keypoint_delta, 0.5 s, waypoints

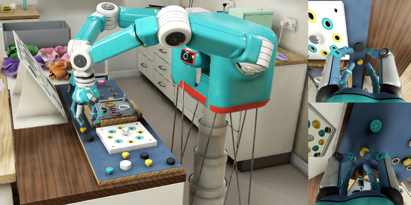R -266 614 1458, 0 100 2, 100 0 1, 30, tips 0 -21 123, 21 0 121, 0 22 123, -22 0 123. L -202 568 1191, 0 100 1, -37 2 -93, 41, tips 0 28 123, 27 0 123, 0 -27 123, -27 0 123. Base. Camera 656, 1 39 92, 100 -3 0

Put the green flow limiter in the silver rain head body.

R499505501507501498498500498t500501500i499500503m500498500r502500500 L498502499499499496502499504t500500500i501500500m500499500r499500500 B500500500
